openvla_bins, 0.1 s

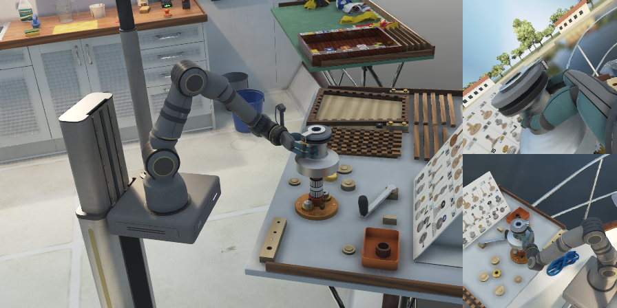R 251 -25 1623, 97 15 -18, -24 48 -85, 50, tips 12 7 104, 16 69 105, 2 70 105. Base. Camera 1003, -8 -87 -48

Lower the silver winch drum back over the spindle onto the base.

129 138 133 128 128 128 110 128 128 128 128 128 128 128 128 128 128 128 128
